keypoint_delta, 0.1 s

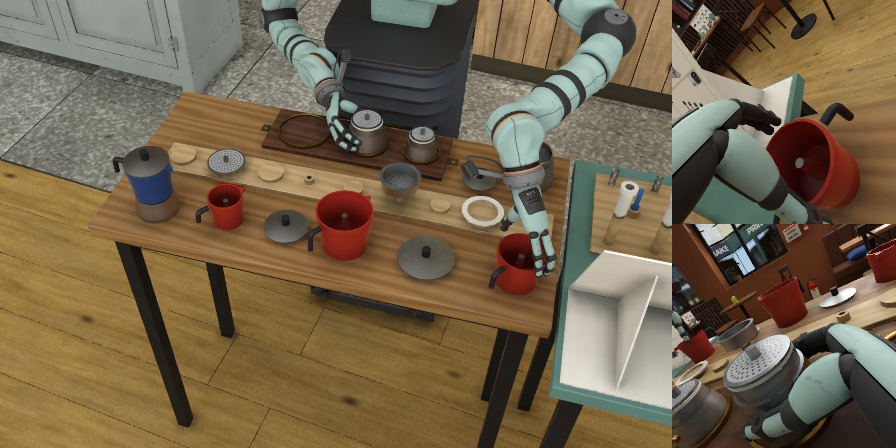R 50 949 1158, 83 28 -49, -51 0 -86, 71, tips 13 -2 105, 18 79 106, 3 84 105. L 301 912 803, 0 100 0, -40 0 92, 81, tips 13 16 101, 18 -94 101, 3 -95 103. Base. Camera 1788, -1 73 69, 100 1 0

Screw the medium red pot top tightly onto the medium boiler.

R500500500492501487507501513t501532498i499482500m500486500 L501511500499500499499500499t500500500i500500500m500500500 B500500500
